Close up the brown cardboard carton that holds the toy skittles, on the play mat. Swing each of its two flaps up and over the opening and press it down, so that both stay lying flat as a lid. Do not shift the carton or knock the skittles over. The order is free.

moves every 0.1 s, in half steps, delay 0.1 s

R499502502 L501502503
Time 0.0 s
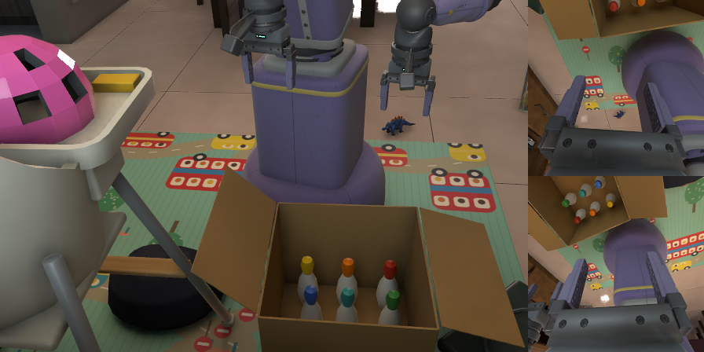C536 R495594442500600500409500542068e453552480 L558618452500600500409500542068e600575490

R499508502 L501508503
R500522504e500516496 L499522502e497518493
R500536504e496530491 L499534502e495538492
R499536502e495534490 L499536502e496544495
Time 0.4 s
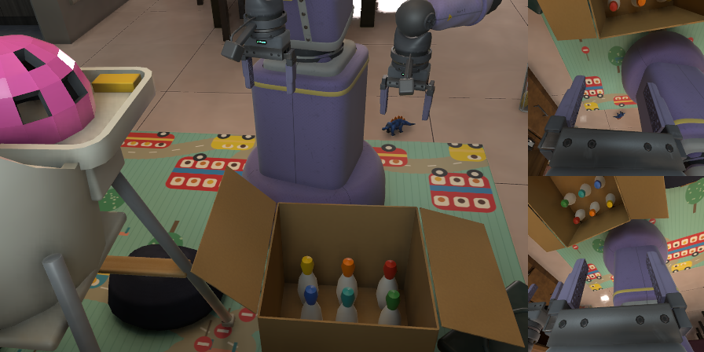C536 R495597442500600500409500542068e453554479 L558621452500600500409500542068e599577490

R499524502e498522492 L501526503e496532495
L501510503e498514496
hold
hold
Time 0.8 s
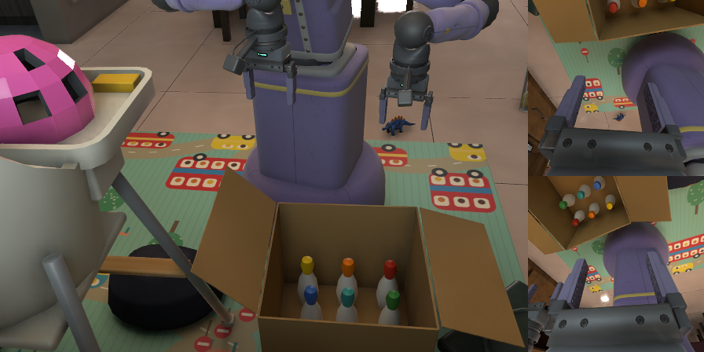C536 R495601442500600500409500542068e452559478 L558625452500600500409500542068e599585491

R499502502
hold
R495504504498500499460 L503506502498500499460
R483516513497498498460 L514522508494498499460
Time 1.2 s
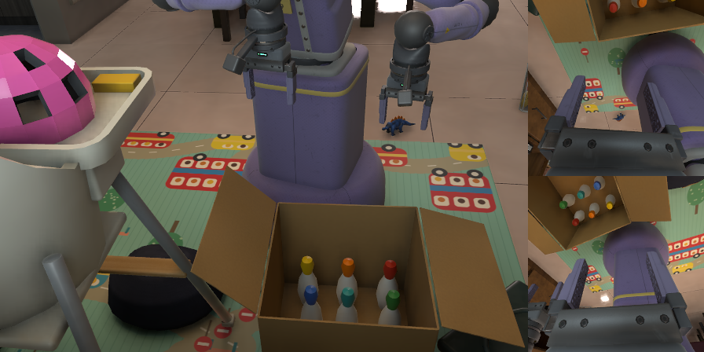C536 R495601442500600500409500542068e452559478 L558625452500600500409500542068e599585491

R468530522498498496460 L525542517488496500460
R452546529496496495460 L536562522484494500460
R442558533494494494460 L544578524480490497460
R441566534493494493465 L545586525480490497471
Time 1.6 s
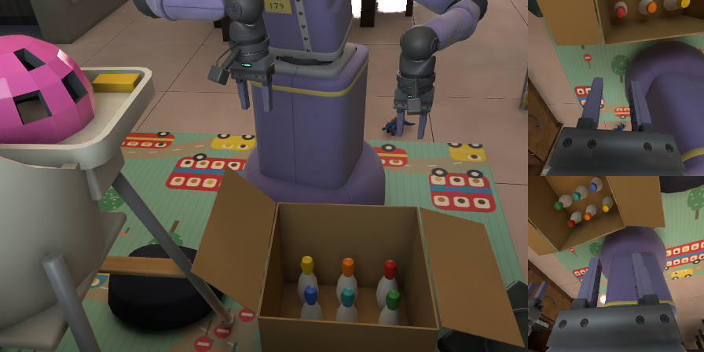C536 R486609446503600497408504540028e443563482 L564636456500600491408504539022e598587503

R444568534493494493500 L544586524480492497500
R447570533493496493500 L544588520478492498500
R450570532494496494500 L542590516478492498500
R451572531494494494500 L538590514479492496500
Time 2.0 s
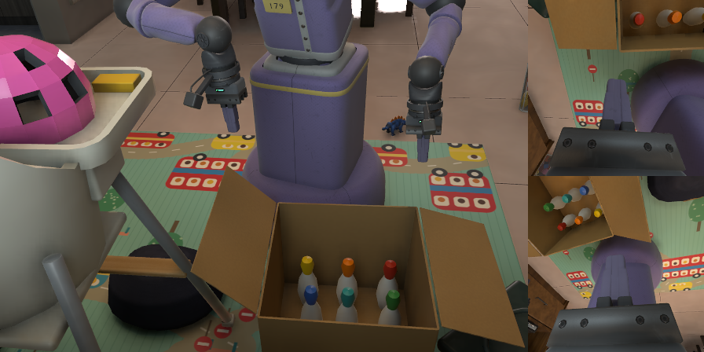C536 R474624454509599491407512536000e430572494 L574655460503597476406510531000e593589519

R453574527493494493500 L539590510479490496500
R456578527493494493500 L538592507478490498500
R460580527494496494500 L537592501479492499500
R464580525494496494500 L535592493479492499500
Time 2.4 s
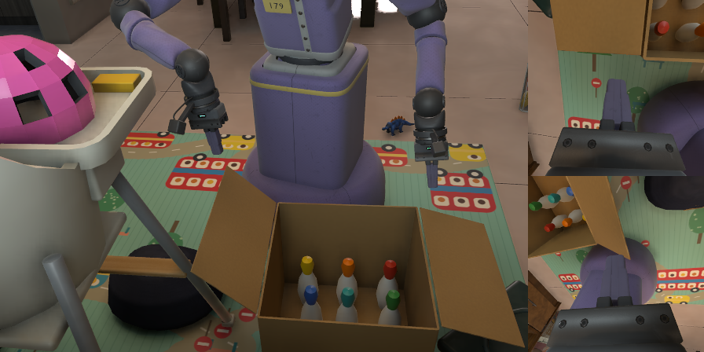C536 R464641460515598487407518531000e423579506 L583676462506592461404516523000e585596524

R469582523493494493500 L533592485479490499500
R481582519493494493500 L529584476480492497500
R493574512494496494500 L524574468482492498500
R510558504496498495500 L517554464487494499500
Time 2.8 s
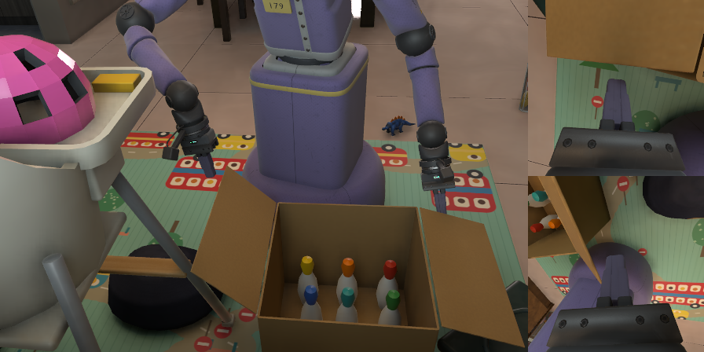C536 R458659464521596483407524526000e423586514 L589694458510585448403520514000e578607515

R517538499497498498500 L512532465491496499500
R512518500 L508516479496496500500
R504506500498500499500
hold
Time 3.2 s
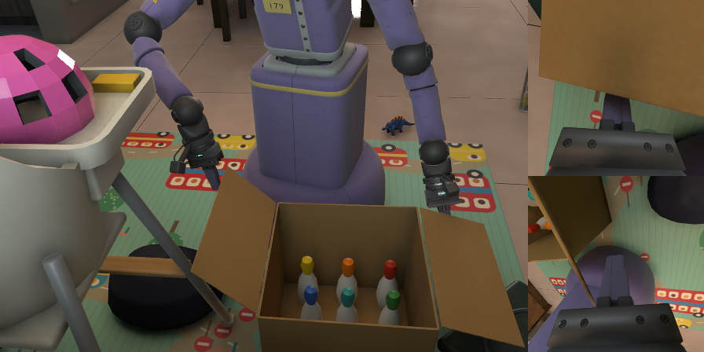C536 R461666464522596481407526524000e426590513 L592700453512581443403521510000e573612500

hold
R509498501 L500502500
R518492502 L497498501
R524484499 L499498502
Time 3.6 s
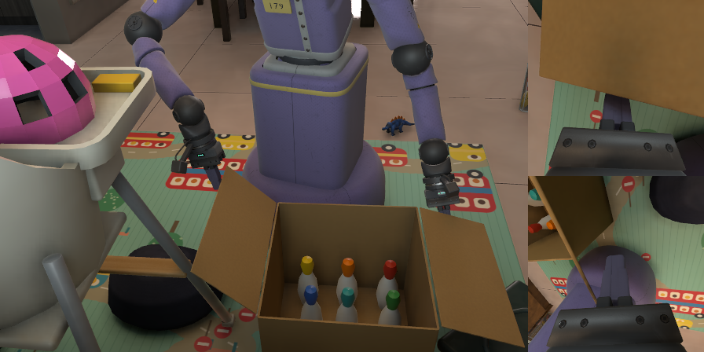C536 R462665464523596481407527524000e426591513 L591699453512581443403521510000e573612500

R528474496498500499500
R538466495497500498500
R548462494497500498500
R562462491497500498500
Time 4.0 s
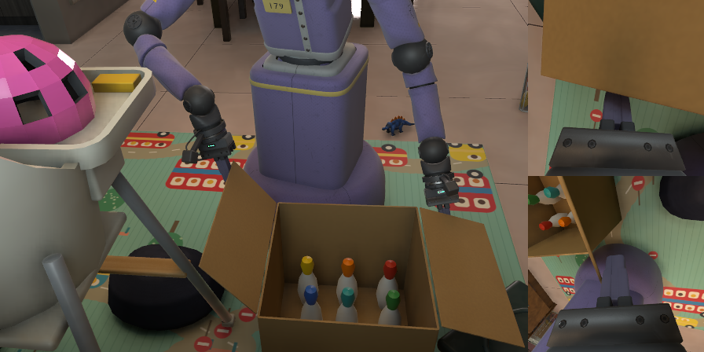C536 R469659463523595480407528524000e426590512 L591699453512581443403521510000e573612502

R572464490495502497500
R578472491493502496500
R579484490495500497500
R580498488495500497500
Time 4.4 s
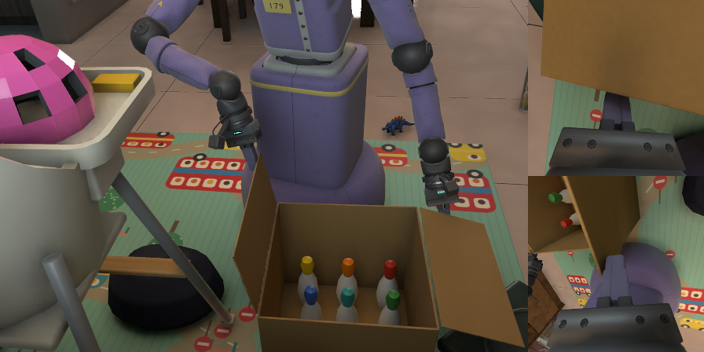C536 R483652461525594476408530524000e431592506 L591699453512581443403521510000e573612502

R579512490493502496500
R573526491493502496500
R569536491495500497500
R564546492495500497500
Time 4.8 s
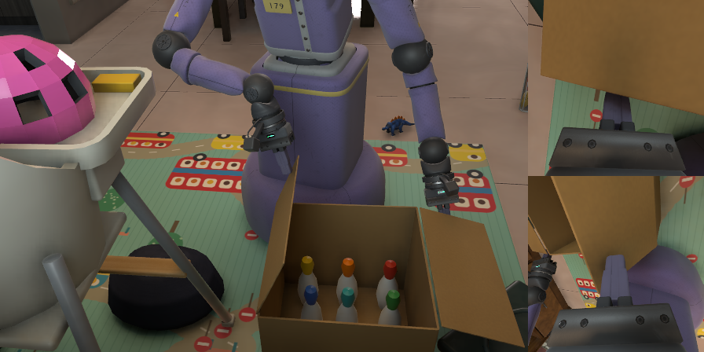C536 R503655457527592472409533523000e442598500 L591699453512582443403521510000e573612502

R557554495493502496500
R548564494493502496500
R540570496493500496500
R529566499495500497500
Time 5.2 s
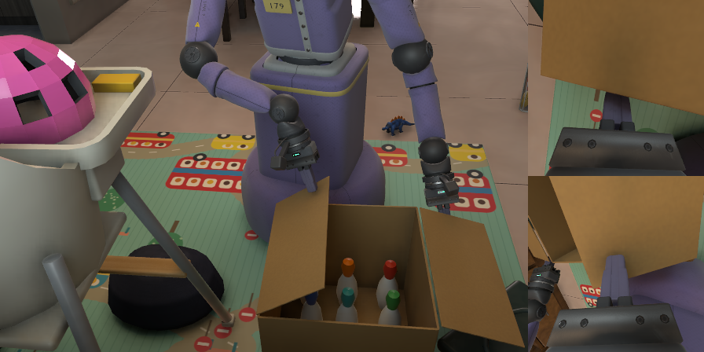C536 R514665456528590468410536523000e456604499 L591699453512582443403521510000e573612502

R517558499495502497500 L501502498
R509550501495502497500 L501498491
R503540502497500498500 L503492488
R499530502 L508480491
